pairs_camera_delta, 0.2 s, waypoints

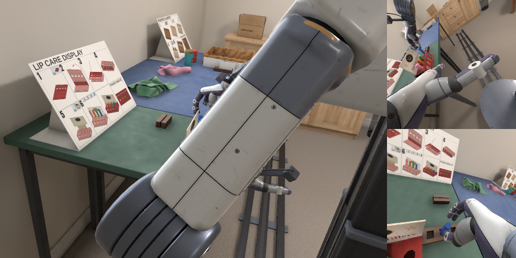R 29 -58 1129, -35 88 33, -66 -48 59, 32, tips 15 23 124, 24 69 125, 6 71 125, -10 41 65, -22 39 59. L 112 194 775, -6 88 46, -9 46 -89, 96, tips 123 -21 42, 27 -144 97, 4 -153 102, -18 -145 97, -39 -123 85. Base. Camera 1350, 10 -88 -46

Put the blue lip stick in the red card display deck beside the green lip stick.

R: position x=-1 y=+12 z=+5 grip=-6 thumb thumb_x=+0 thumb_y=+3 thumb_z=+0 index index_x=+0 index_y=-3 index_z=+0 middle middle_x=+0 middle_y=-4 middle_z=+0 ring ring_x=+0 ring_y=+0 ring_z=+0 little little_x=+0 little_y=+0 little_z=+0 | L: position x=+0 y=+0 z=+0 thumb thumb_x=+0 thumb_y=+0 thumb_z=+1 index index_x=+0 index_y=+0 index_z=+0 middle middle_x=+0 middle_y=+0 middle_z=-1 ring ring_x=+0 ring_y=-1 ring_z=-1 | base forward=+0 left=+0 turn_left=+0.0
